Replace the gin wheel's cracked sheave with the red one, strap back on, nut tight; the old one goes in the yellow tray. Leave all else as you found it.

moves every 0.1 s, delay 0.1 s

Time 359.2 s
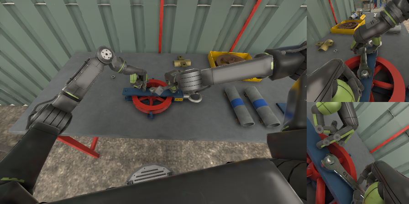C553 R519606351510597524467481592006t516532607i518561608m507545563r490543556l478541551e595539310 L486604346527588462416503447000t521456580i518457623m506456575r490460566l478461560e414584292 E490553

R501499493500509500500 Li495476505
R501499493500509500500 Li495475505
R501499493500509499500 L497522497i495475505
R501499493499509499500 Li495475505
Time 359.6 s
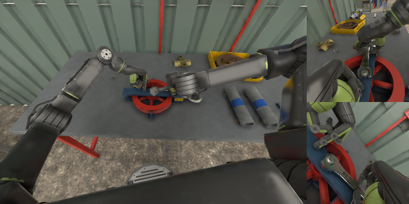C553 R519606348512597523478480596006t516532607i518561608m507545563r490543556l478541551e593540311 L486604346527588461415502447000t521456580i518455623m506456575r490460566l478461560e414584292 E490553

R501500493499509500500 Li495474505
R501500492500510500500 L498522498
R500500492500510499500
R500500493499508499500 L498521498i495475505
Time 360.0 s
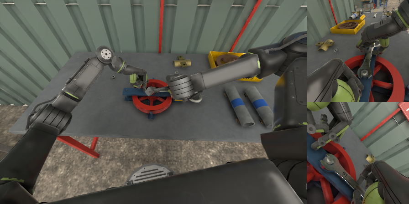C553 R520606344516596521494480598006t517532607i518561608m507545563r490543556l478541551e587540315 L486604345527588461415503447000t521456580i518455623m506456575r490460566l478461560e414584292 E490553

R500500496499505500500
hold
hold
hold
R500500496499503500500 Li495475505
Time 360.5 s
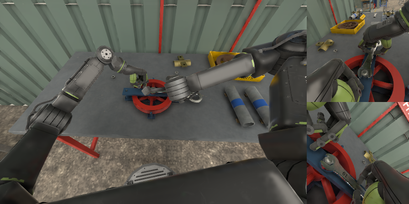C553 R519606343517597520498480598006t517532607i518561608m507545563r490543556l478541551e585540316 L486604345527588461415502447000t521456580i518455623m506456575r490460566l478461560e414584292 E490553

R500500493500507499500t500512494i503485489
R499500492500509499500
R499500492499509500500 Li495476505
R497500491499509500500e486497506 Li495475506
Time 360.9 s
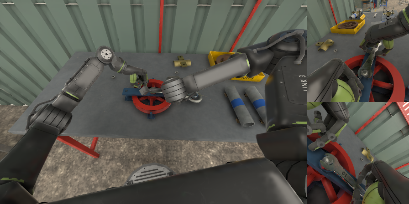C553 R519606341519596518509480597006t518533607i521562608m507545563r490543556l478541551e580540318 L486604345527588461415502447000t521456580i518455622m506456575r490460566l478461560e414584292 E490553

R496500490499509499500e482494506 Li495478506
R496500490499508499500t499513494e484494505
R496500490499507500500e484495503 Li495476506
R497499493499504500500e491497502 Li495477505
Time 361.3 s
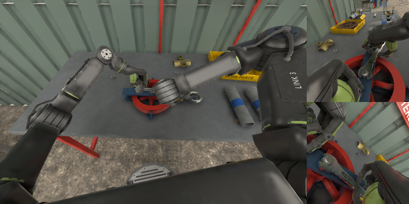C553 R519606338521597515523480595006t518533607i521562608m507545563r490543556l478541551e573538320 L486604345527588461415502447000t521456580i518455622m506456575r490460566l478461560e414584292 E490553

Re495497500 Li495478505
Rt500512493i501482488 Li495479505
hold
R498499496499500499500 Li496481506
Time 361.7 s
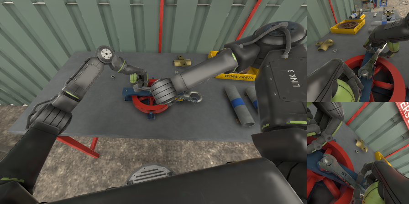C553 R518606337521597514526480595005t517534607i520563608m507545563r490543556l478541551e572537320 L486604345527588461416502447000t521456580i518455621m506456575r490460566l478461560e414584292 E490553

R498499494499503500500 Li496483506
R497500492500507500500e487497503 Li496484506
R496500491500509500500e482494503 Li496485506
R495499491499509499500e482495503 Li497486505
